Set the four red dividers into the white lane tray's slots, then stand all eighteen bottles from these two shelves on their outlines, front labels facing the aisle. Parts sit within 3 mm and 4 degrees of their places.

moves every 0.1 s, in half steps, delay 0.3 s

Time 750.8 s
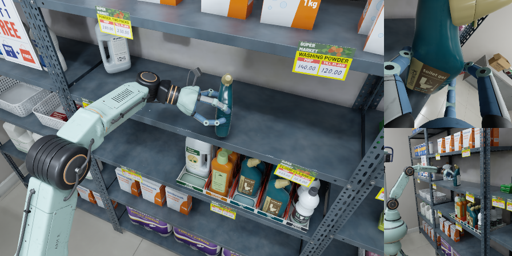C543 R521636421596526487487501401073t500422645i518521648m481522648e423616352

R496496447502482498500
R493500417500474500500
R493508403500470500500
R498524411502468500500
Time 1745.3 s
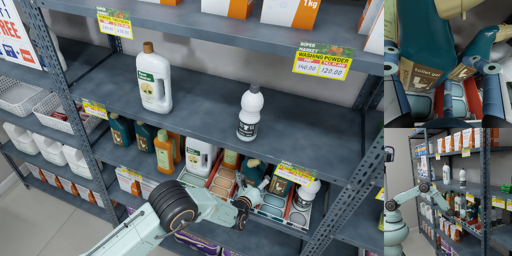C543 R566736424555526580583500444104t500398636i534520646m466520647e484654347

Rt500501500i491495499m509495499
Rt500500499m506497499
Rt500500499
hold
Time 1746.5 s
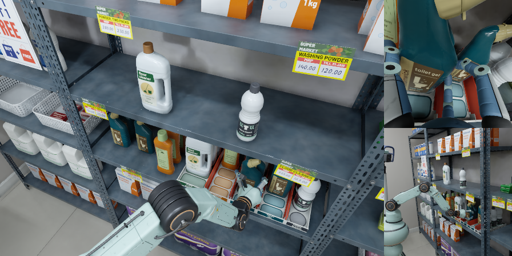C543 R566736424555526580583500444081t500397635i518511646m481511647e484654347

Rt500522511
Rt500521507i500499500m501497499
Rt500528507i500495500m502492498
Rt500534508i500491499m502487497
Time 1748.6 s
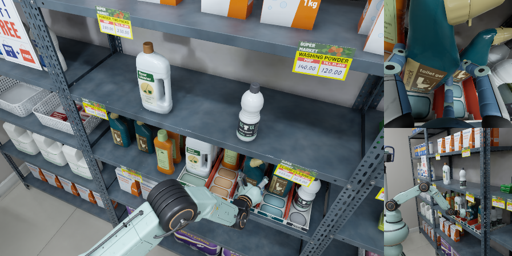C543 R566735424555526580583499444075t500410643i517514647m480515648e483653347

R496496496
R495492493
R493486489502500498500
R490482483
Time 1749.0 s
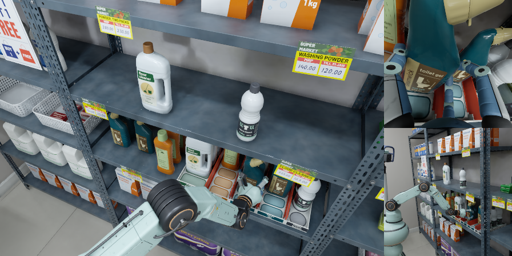C543 R566735424555526580583499444074t500411643i517514647m480515647e483653347

R487468474
R483456470500500500500
R477452473t500519504i502493500m503492499
R468454482t500520504i502490499m504489497
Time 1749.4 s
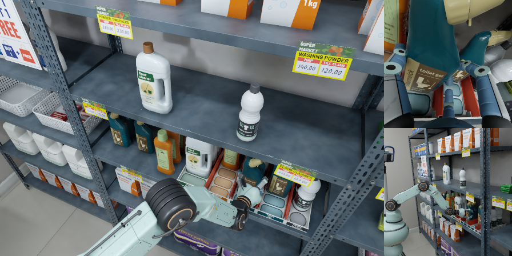C543 R565733422555525580583498444074t500412643i517514647m480515647e482650345

R458460497t500522504i503485498m505484495
R447470508t500529505i501482496m507478493
R432480513t500533507i499481494m509477491
R422486516502498500500t500528508i497481494m511476491
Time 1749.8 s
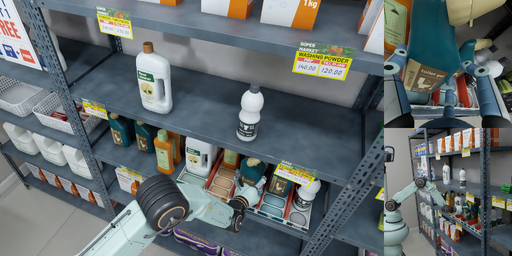C543 R560723416555525580583497444074t500415643i518516648m480517648e477640342

R415492519
R411496520
R409498522
R409500522
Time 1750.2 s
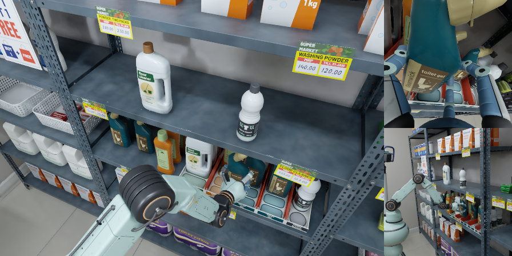C543 R546718419555525580583497444073t500417643i518516647m481517648e469632343

R411500520
R418502517500498502500
R422500518
R422504518
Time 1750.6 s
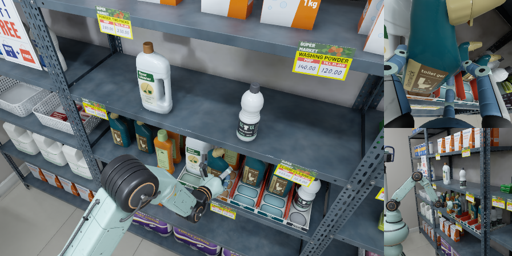C543 R526718424554524580583498444073t500416643i518516647m481516648e459627347

R413506521502498500500
R405508522
R399510523
R397510525
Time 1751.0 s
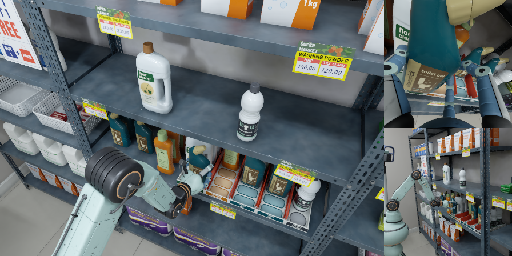C543 R508719428554525581583498445073t500416643i518516647m481516648e451625351

R396512527
R396512529500498502500
R400512533
R401512537
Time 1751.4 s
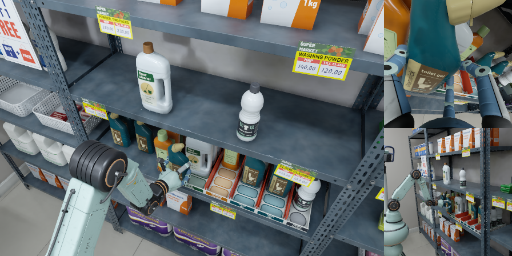C543 R486722434553524581584498445073t500416643i518516647m481516648e440625357

R406512546502498502500
R416510551
R425510560
R434510569
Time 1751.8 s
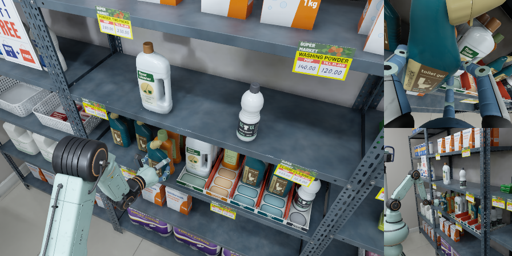C543 R464725441553525581584498446073t500416643i518516647m481516648e427627364

R441510580
R449510583
R460510570502500500500
R470512553
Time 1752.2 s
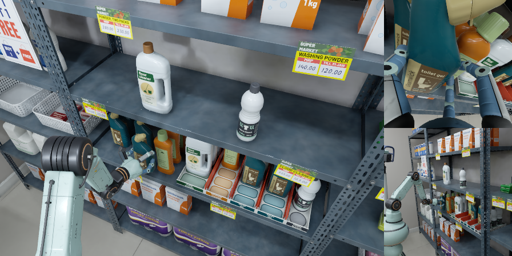C543 R448727453552525582584499446073t500416643i518516647m481516648e416633370

R485516529
R495520510
R500522500
R500518498
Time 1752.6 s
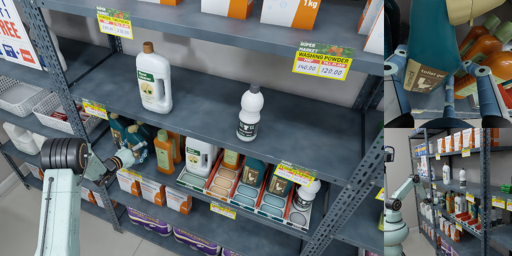C543 R438731471553524581584499446073t500416643i518516647m481516648e410641377

R500510498500500502500
hold
hold
hold
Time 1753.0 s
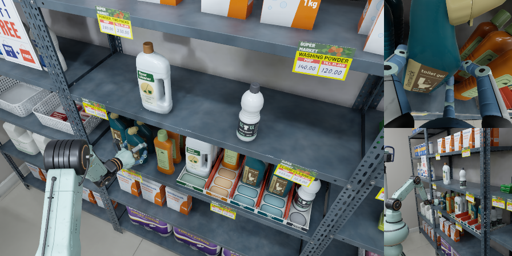C543 R437736472553524582584499446073t500416643i518516647m481516648e409645379

R500498500
hold
hold
hold
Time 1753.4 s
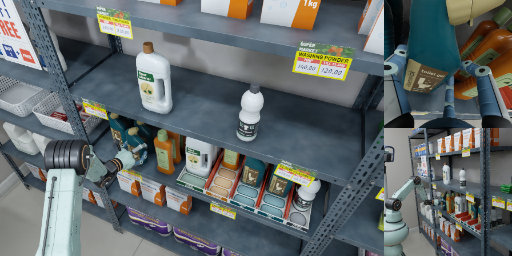C543 R437736472553525581584499446073t500416643i518516647m481516648e409645379

R500502498
R500508498
hold
hold
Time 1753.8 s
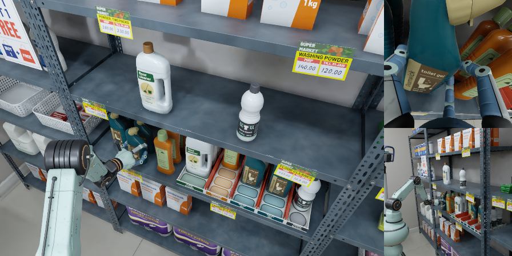C543 R437736472553525581584499446073t500416643i518516647m481516648e409645379

R500502500
hold
hold
Rt500496500i510506500m490506500
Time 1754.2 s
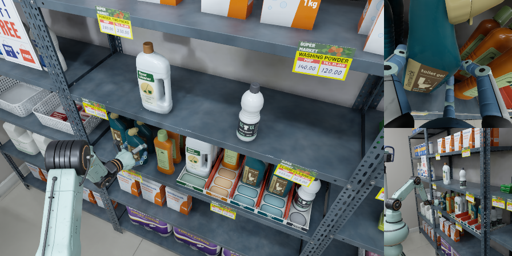C543 R437737472552524582584499446073t500415643i519515647m482516648e409646380

Rt500488495i512507499m489506499
Rt500485492i511505499m490503498
Rt500481488i512506500m488504499
R500502500500500498500t500491495i505501500m492501500
Rt500498500i501499500m495500501
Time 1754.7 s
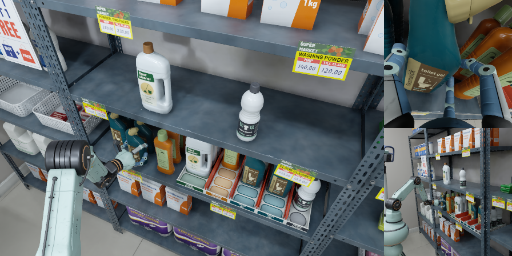C543 R437737472552525582584500446089t500408641i527519647m476520647e409646380

Rt500500501i498497500m499498500
Rt500501501
Rt500501501i499498500m501498500
Rt500502502i500499500m500499500
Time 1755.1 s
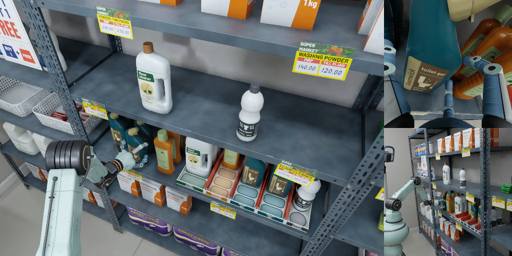C543 R437738472553524582584499446106t500396634i533521647m467521647e409646380

Rt500502501m500499500
hold
R500500496t500502501
R494500479
R486498460t500499500
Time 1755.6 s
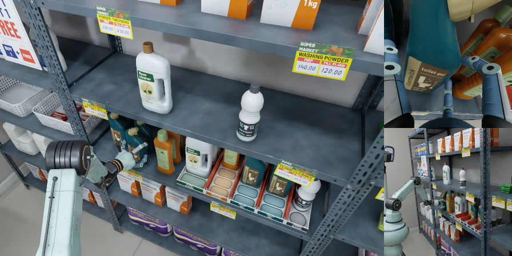C543 R437738472553524582584499446102t500398636i532519647m467519647e409646380

R481498450
R488500448500502502500
R514500449
R544498448t500501500
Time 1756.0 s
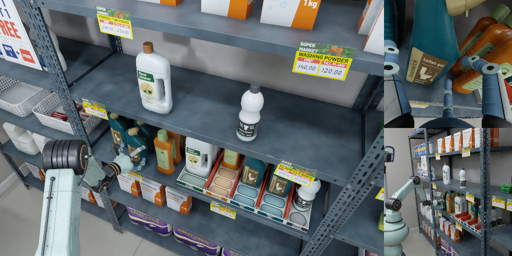C543 R435737466552524582584499446102t500398636i532519647m467519647e408645379

R572498450500502500500
R588500453500504500500
R595500456
R597500458500502500500t500499500
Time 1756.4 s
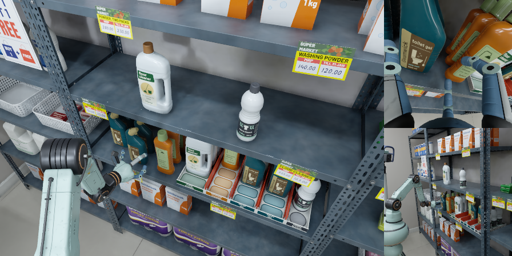C543 R440738454553525581584500446102t500398636i532519647m467519647e410640376

R599498461500502500500
R599496463500504500500
R599498461t500501500
R597500460
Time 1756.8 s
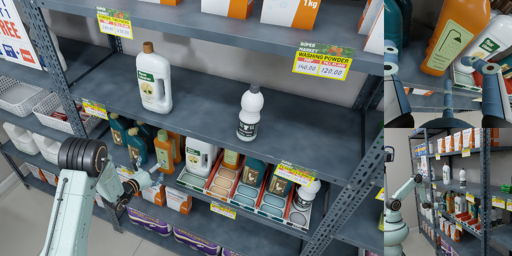C543 R461737444554525580583500444103t500397636i532519647m467519647e424638374

R599498461500502500500
R601498461
R599498463500502500500t500499500
R599498463500504500500
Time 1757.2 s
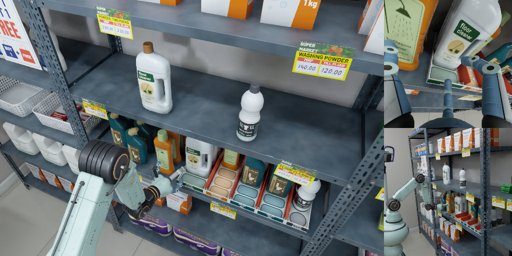C543 R483737435556525579582500443102t500398636i532519647m467519647e439637369

R599498461
R599498461500502500500t500501500
R599498461
R599498463500502500500
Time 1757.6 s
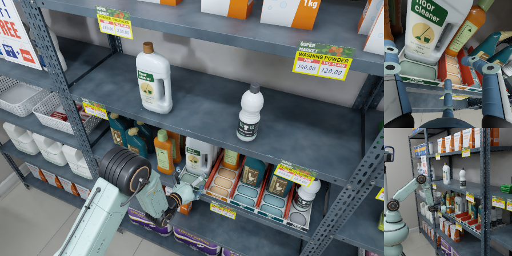C543 R505737427557525578581500441103t500397636i532519647m467519647e454637362

R597498462500504500500
R597498460t500499500
R599498461
R601498461498502500500
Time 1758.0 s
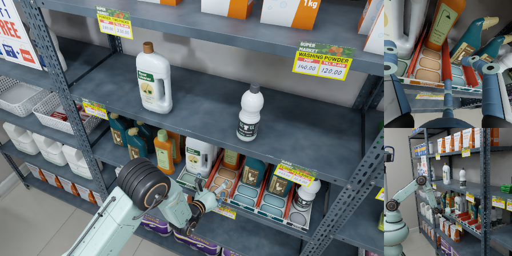C543 R527736418558525577580500440102t500398636i532519647m467519647e466639353

R599498463500504500500t500501500
R596498464
R598498465500502500500
R598498466
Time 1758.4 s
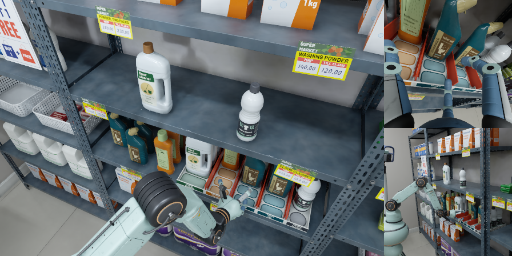C543 R547736410559526576579499439103t500397636i532519647m467519647e477642345

R597498474500504500500
R590498484t500499500
R571498496500502502500
R547498507500502502500
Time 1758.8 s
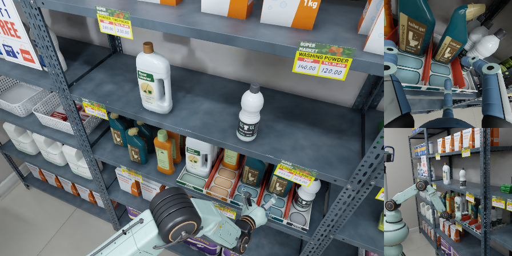C543 R571735401560526575578499438102t500398636i532519647m467519647e486648337

R523500507t500501500
hold
hold
hold
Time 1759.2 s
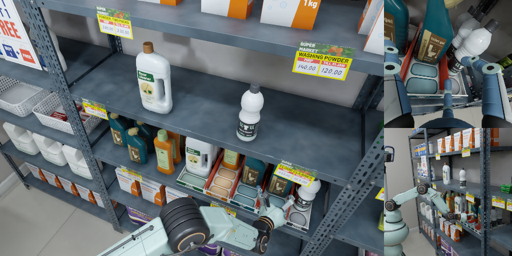C543 R585735401561526574577500436103t500397635i532519647m467519647e491655335

Rt500499500
hold
hold
Rt500507504i503502500m497502500
hold
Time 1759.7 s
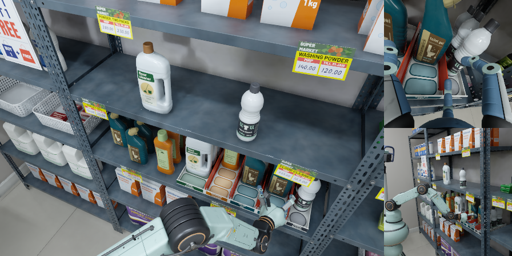C543 R586735401562526574577500436103t500397635i532519647m467519647e491656335

hold
hold
hold
Rt500499500
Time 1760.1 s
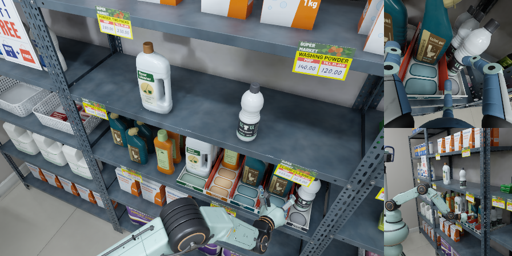C543 R585735401562526574577500436102t500403639i535520647m465520647e491656335

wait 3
R510498517
R520498534
R524502541
R524500541
R520500536
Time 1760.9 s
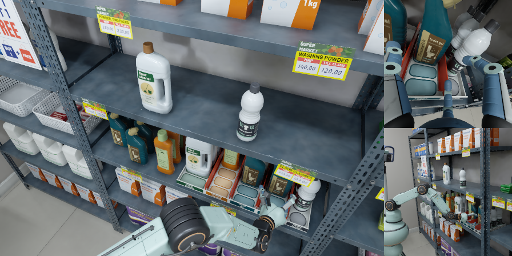C543 R586735402562526574577500436103t500403639i535521647m465521647e491656336

R517500530
R515500528
R515500528
R515502528
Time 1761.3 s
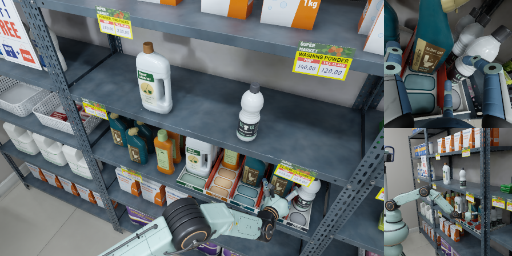C543 R592735411562526574577500436103t500403639i535521647m465521647e492662339

R515500528
R515500526
R514500524
R512504521
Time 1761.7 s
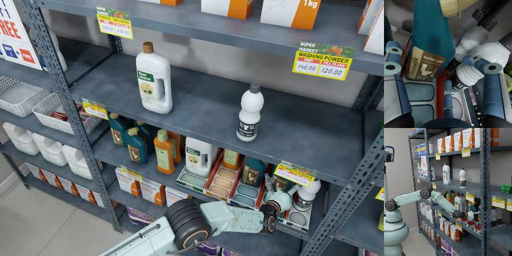C543 R595735417562526574577500436103t500403639i535521647m465521647e493668342

R510504517
R505504509
hold
hold
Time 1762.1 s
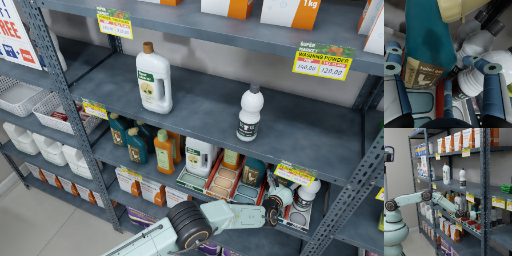C543 R598735422562526574577500436103t500403639i535521647m465521647e493674344

Ri491494500m509494500
Ri488493501m511493501
Rt500499500i488493501m511493501
Rt500496497i489493499m511494499
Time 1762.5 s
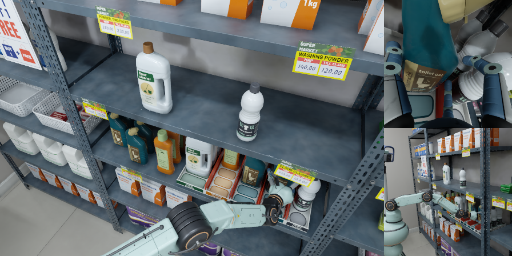C543 R599736423562526574577500436103t500403639i535521647m465521647e493675344

Rt500497498m508495499
Rt500501501i495497499m511494498
Ri496498499m513492497
Rt500504502i496498499m513491496
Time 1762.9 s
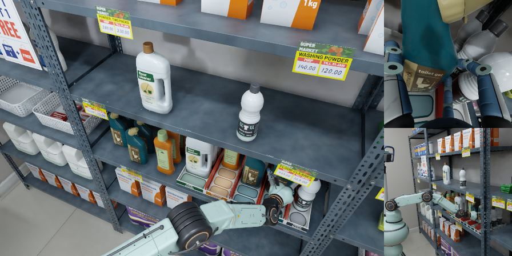C543 R599736423562526574577499436085t500400638i521512647m477514647e494675344

Ri496497499m511491496
Rt500503500m505491496
Rt500500499m499492497
Rt500497499i501499500m494493497
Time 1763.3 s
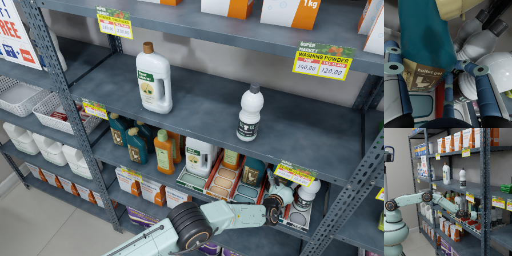C543 R599736423562526574577499436075t500401638i517510646m487510646e494675344

Rt500501502i502500500m492498498
Rt500507505i503501500m491501498
Rt500510507i501502500m491505500
R500502500500500500500t500508505m494507502
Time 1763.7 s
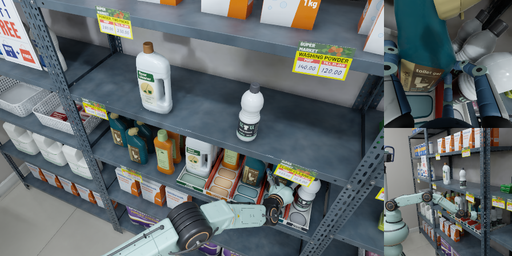C543 R599736423562526574577499436075t500399636i516509646m485508645e494675344

Rt500504503m499507504
Rt500501500m506503503
hold
Ri500498500m505495499
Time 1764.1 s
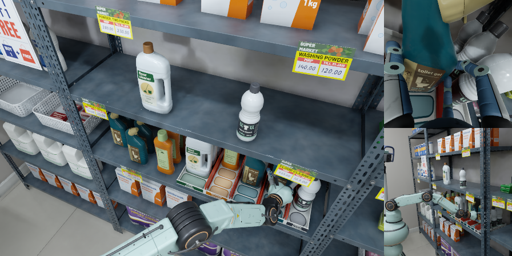C543 R599736424562526574577499436082t500402639i518512646m476514645e493675344

Rt500498498i499497499
Rt500495497i499496499
Rt500494496i498495498
Rt500498499i497496498
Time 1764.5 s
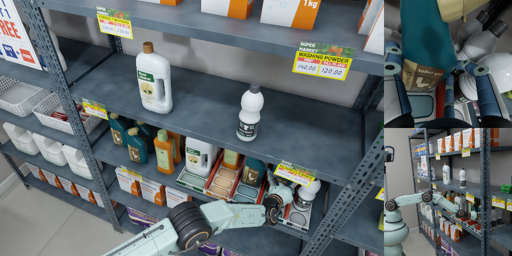C543 R599736424562526574577499436080t500401638i518511647m482515647e493675344

Rt500505503
Rt500506504i497497499
Rt500516510i497498500
Rt500520509i497499500
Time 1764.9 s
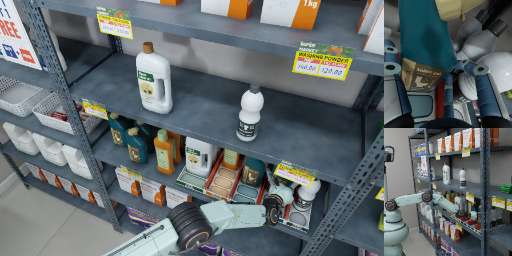C543 R599736423562526574577499436081t500396635i518509646m482512647e494675344

Rt500520508i498499500
Rt500515505m501498499
R504502498498500500500t500519504i499492497m502495498
Rt500524505i499488496m503492497
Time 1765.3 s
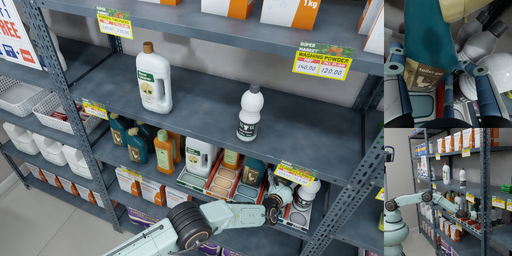C543 R599736424562526574577499436075t500408642i517513647m482514647e493675344

Rt500530505i500485494m504489496
hold
Rt500509504i499494499m500495499
Rt500512507i497489499m499491499
